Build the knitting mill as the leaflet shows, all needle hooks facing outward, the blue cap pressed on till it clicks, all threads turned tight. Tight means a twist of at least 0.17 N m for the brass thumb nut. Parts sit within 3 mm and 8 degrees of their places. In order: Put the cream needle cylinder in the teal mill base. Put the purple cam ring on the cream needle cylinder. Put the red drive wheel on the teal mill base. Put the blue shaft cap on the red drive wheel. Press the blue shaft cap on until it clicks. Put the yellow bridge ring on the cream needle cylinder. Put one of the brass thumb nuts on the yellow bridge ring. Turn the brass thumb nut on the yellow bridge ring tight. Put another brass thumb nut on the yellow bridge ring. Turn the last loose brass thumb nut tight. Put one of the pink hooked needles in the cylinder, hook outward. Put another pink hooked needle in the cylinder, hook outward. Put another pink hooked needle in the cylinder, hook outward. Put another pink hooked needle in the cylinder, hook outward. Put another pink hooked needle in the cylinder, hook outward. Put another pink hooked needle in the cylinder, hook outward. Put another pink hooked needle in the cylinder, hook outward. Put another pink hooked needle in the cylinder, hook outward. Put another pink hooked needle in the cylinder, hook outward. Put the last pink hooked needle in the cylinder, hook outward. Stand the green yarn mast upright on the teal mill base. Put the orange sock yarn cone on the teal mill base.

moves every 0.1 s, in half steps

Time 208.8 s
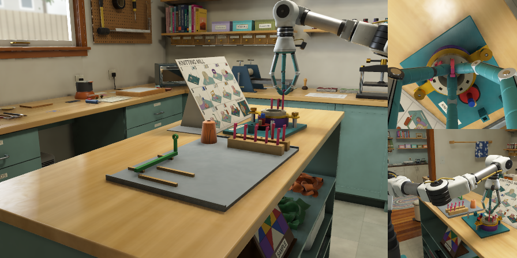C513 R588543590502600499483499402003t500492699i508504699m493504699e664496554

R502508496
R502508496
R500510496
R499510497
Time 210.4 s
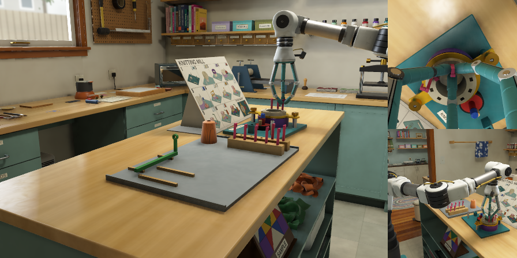C513 R588552590502600499482499402003t500492699i508504699m493504699e666498554

hold
hold
hold
Rt500503499i496498499m504497499
Rt500501500i500500501m500500501
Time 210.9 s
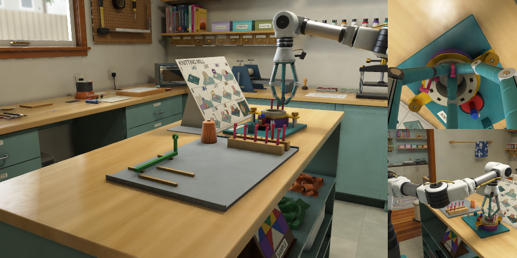C513 R588552590502600499482499402004t500492699i508504699m493504699e666498554

Rt500499500i501500500m499501500
Rt500498500i501500500m499501500
Rt500498500i502501499m498501499
Rt500497500i503501500m498501500
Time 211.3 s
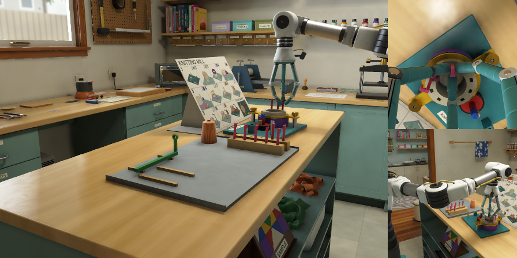C513 R588552590502600499482499402008t500490699i510505699m491505699e666498553

Rt500495500i504502500m496503500
hold
Rm497502500
hold
R500484496i500501500
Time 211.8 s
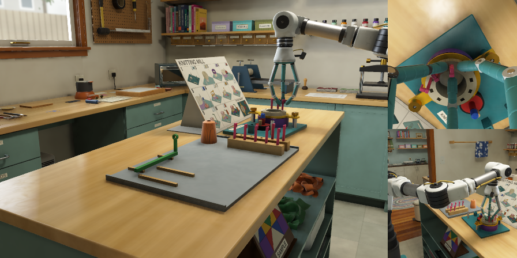C513 R588552590502600499482499402017t500485699i513507699m487508700e666498553

R499464493500498500500
R490448468500492500500
R478446425500484500500
R464458382502472501500
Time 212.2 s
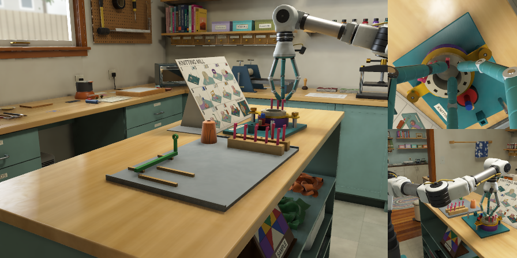C513 R587547588502600499484499401018t500485699i513508699m487508700e665497554

R457472353502464501500
R453486343499456502500
R451494339497452501500e474496502
R451498339497450501500e462494503
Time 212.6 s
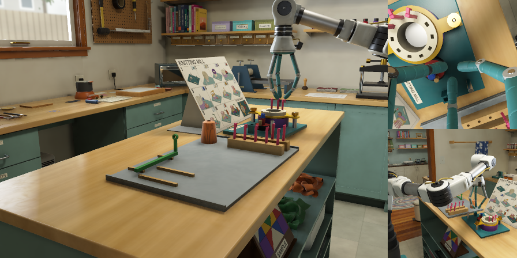C513 R579543562501600500508500400018t500485699i513508699m487508700e662497554

R451498339499448502500e456492502
R453498338499448502500
R453498340499450502500
R453510343497454501500
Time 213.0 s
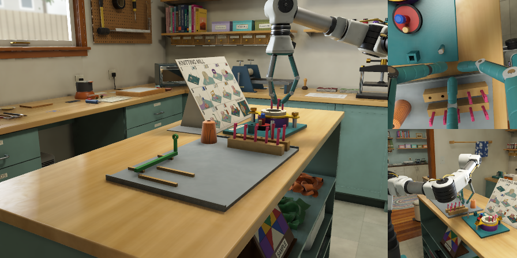C513 R570543536501600501536500407018t500485699i513508699m487508700e653495554

R454526350497460501500
R464542378497468501500
R477548418499478502500
R490542459
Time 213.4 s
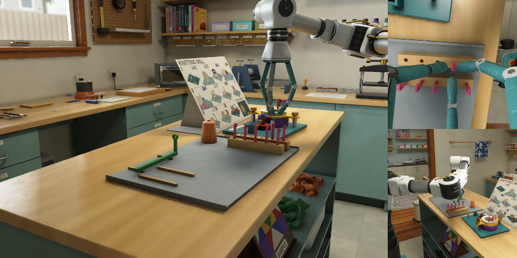C513 R564549515500600500554500416018t500485699i513508699m487508700e640497553

R499526484
hold
hold
R501498498
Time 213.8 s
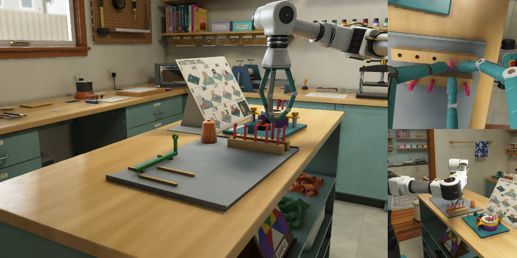C513 R563553513500600500556500417018t500485699i513508699m487508700e640498553

hold
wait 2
R501510498
R501524498e511504501
R501534498
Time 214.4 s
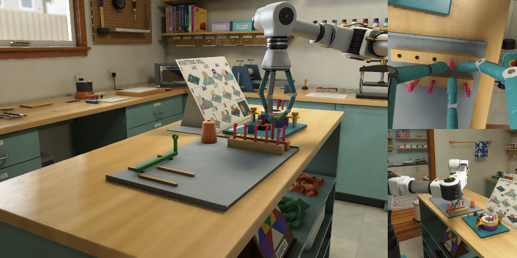C513 R563554514500600500556500417018t500485699i513508699m487508700e640498553

R501534498
R501524498
hold
hold
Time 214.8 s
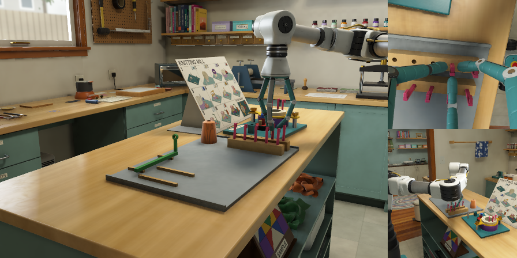C513 R563559514500600500556500417018t500485699i513508699m487508700e641499553

Rt500502500i498499500m503498500
Rt500505500i496498500m504497500
Rm504497500
Rt500505500i496497500m505498500
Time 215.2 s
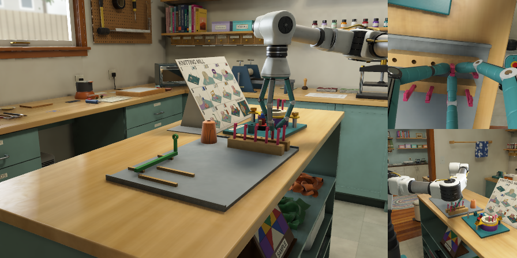C513 R563559514500600500556500417009t500490699i509506699m491505700e641499553

Rt500505500i496497500m505498500
Rm505498500
Rt500502499i497498499m503498499
Rt500505497i492495496m508495496
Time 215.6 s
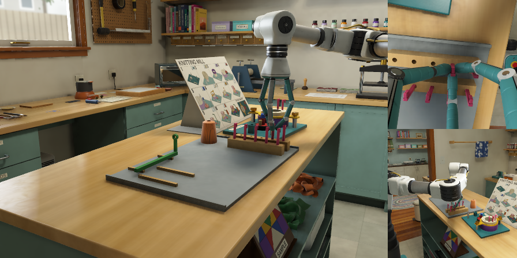C513 R563559514500600500556500417005t500492700i508505700m493504700e641499553

Rt500506497i491495496m509494495
hold
Rm508496497
hold
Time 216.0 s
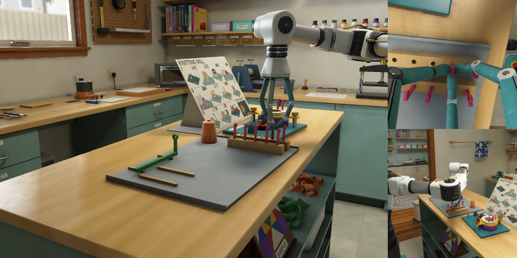C513 R563559514500600500556500417003t500492699i508504699m493504699e641499553

hold
R501478498
R501454498
R502416510500492500500
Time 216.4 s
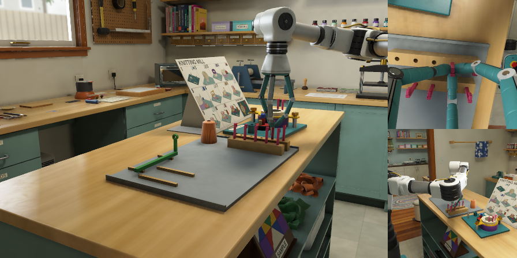C513 R563555514500600500556500417003t500492699i508504699m493504699e641499553

R504394527500482500500
R509396565503468499500
R514416602503458499500
R519446632504446500500
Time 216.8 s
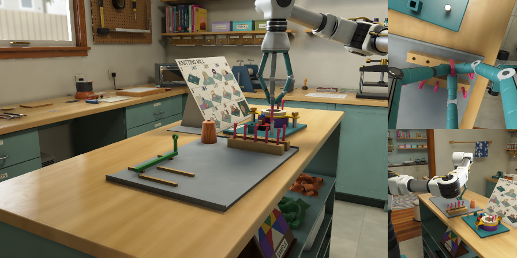C513 R564541523500600501567500426003t500492699i508504699m493504699e643494553

R520470648504440500500
R522486653504434500500
R521494655505430498500e544498503
R521498655505428498500
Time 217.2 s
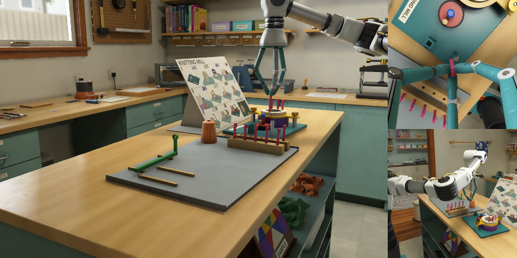C513 R568538551500600502591501458003t500492699i508504699m493504699e651495554

R521498655507430499500
R521498655507434499500
R522498653507438499500
R522498649507444499500
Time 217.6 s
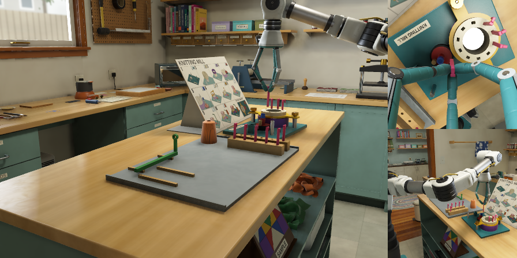C513 R571538577499600504600501494003t500492699i508504699m493504699e654494554

R518502638505454498500
R514514602504468500500
R509524561
R504522522504492500500
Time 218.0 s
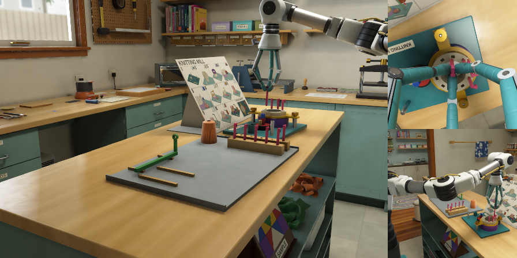C513 R573541594499600505599501511003t500492699i508504699m493504699e652494554

R502510505
hold
hold
hold
R500498496498500499500
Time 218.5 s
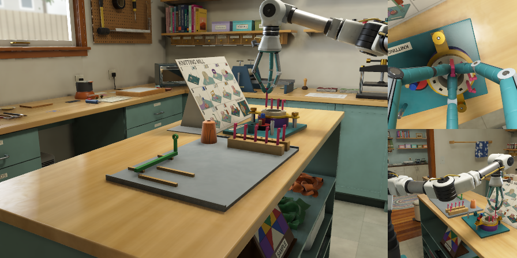C513 R573542595499600507599500512003t500492699i508504699m493504699e653494554

R497500496497502496500
R497504496497502494500
R497506496
R499506497
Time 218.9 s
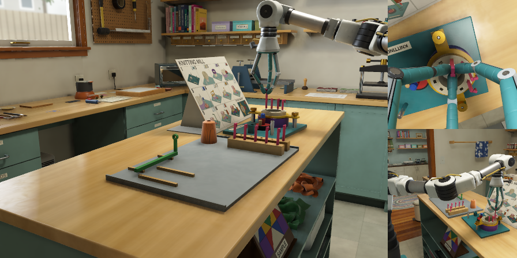C513 R573543594501600505599498511003t500492699i508504699m493504699e650494554

R501506498
R503506499
R502508496
R502510496
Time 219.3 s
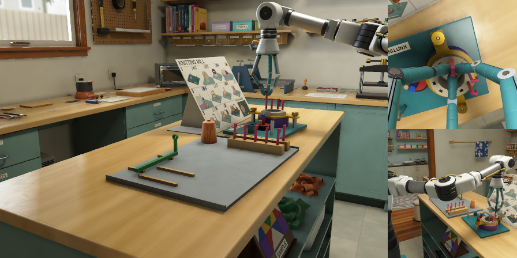C513 R573544595502600505599498511003t500492699i508504699m493504699e650495554

R502512496
R502512496
R502510496
R502510496
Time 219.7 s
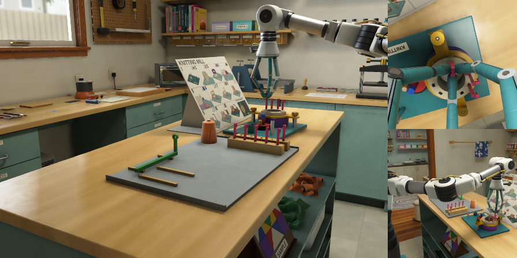C513 R573547595502600505599498511003t500492699i508504699m493504699e651496554

R502510496
R502512496
R501512498499502502500
R502512496
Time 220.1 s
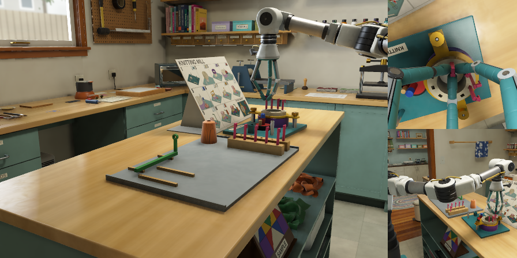C513 R573549595501600505599498510003t500492699i508504699m493504699e651496554

R502510496
R502510496
R499510497
R499508497
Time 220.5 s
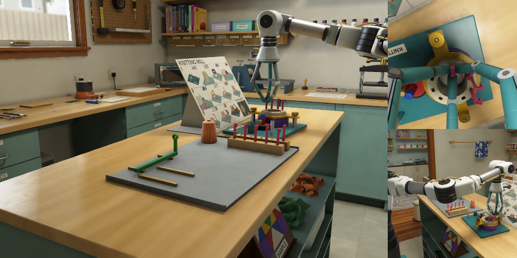C513 R573552595501600504599499510003t500492699i508504699m493504699e652497554

hold
R502500496
hold
hold
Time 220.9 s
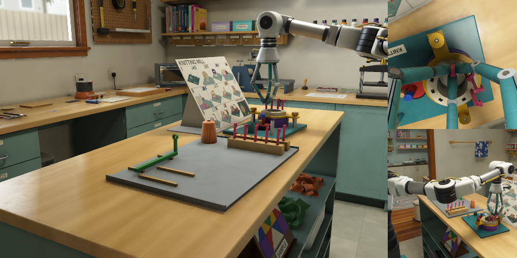C513 R573552595501600504599499510003t500492699i508504699m493504699e652497554

Rt500503499i496497498m504497498
Rt500500501i500500501m500500501
Rt500499500i501501500m499501500
Rt500498500i501501500m499501500
Rt500498499i502501499m498501499
